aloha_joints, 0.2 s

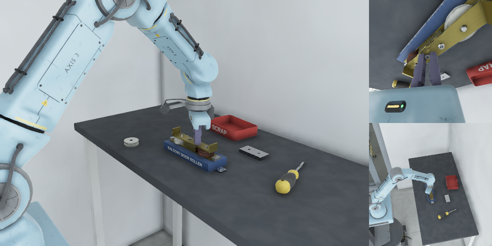R joints -6 35 2 96 -17 58 25, 587 67 62, -1 0 -100, 53 85 0, 10. Torso joints 432. Base. Camera 9 -577 412, 60 73 -33, 77 -63 1
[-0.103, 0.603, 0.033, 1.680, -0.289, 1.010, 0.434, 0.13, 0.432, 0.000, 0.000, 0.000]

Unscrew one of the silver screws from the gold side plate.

[-0.019, 0.601, 0.158, 1.690, -0.384, 1.005, 0.019, 0.00, 0.432, 0.000, 0.000, 0.000]
